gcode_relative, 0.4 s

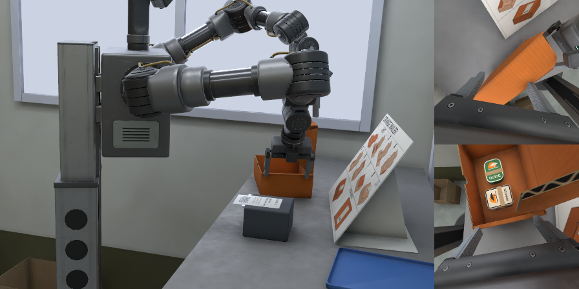R 488 -65 81, 6 43 -90, 99 -15 -1, 109. L 566 54 235, 8 -1 -100, -91 -42 -7, 90. Base. Camera 33 -1552 500, 16 96 -22, 99 -15 4

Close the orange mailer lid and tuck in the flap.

T1 G91 G1 X0.0 Y0.0 Z0.0 A0.0 B0.0 C0.0 S110.0
T2 G91 G1 X-0.3 Y-0.2 Z-0.9 A0.0 B0.0 C0.0 S90.2
